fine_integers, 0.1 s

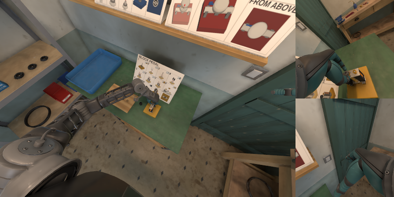R 539 -258 612, 49 29 -82, 50 -87 0, 96, tips 15 -12 123, 21 106 124, 4 106 125, -13 107 122. L 493 150 144, 0 1 -100, -32 95 1, 8, tips 16 -30 124, 16 -63 125, 7 -43 69, -10 -41 61. Base. Head 31 64. Camera 213 32 846, 38 22 -90, 51 -86 0
53907,-25770,61228,-27575,-7393,-8634,9600,1495,-1203,12307,2111,10566,12424,395,10634,12532,-1255,10670,12162,49264,14997,14413,5135,-30992,-81,828,1555,-2983,12382,1556,-6329,12495,660,-4293,6939,-987,-4102,6100,0,0,0,5328,11153

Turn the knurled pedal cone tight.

53915,-25796,61226,-27589,-7392,-8639,9600,1492,-1200,12307,2113,10562,12425,393,10631,12533,-1256,10666,12164,49270,14986,14413,11983,-29061,48,908,1531,-2935,12380,1526,-6403,12490,653,-4329,7077,-985,-3997,6532,1,5,1,5330,11152
